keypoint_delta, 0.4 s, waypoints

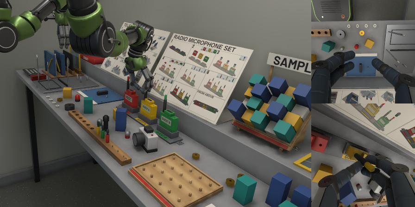R -18 362 1094, 38 91 -14, 85 -41 -33, 0, tips 0 -9 145, 12 13 147, -12 2 144. L -405 229 1259, 0 100 -1, -52 1 86, 31, tips 0 25 145, 12 -23 147, -12 -24 146. Base. Camera 501, 3 36 93, 100 -8 0

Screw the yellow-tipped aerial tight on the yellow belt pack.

R518500527463502464451499438t500508497i500487495m500499499 L500500500503500496498500504t500500500i500500500m500501500 B500500500
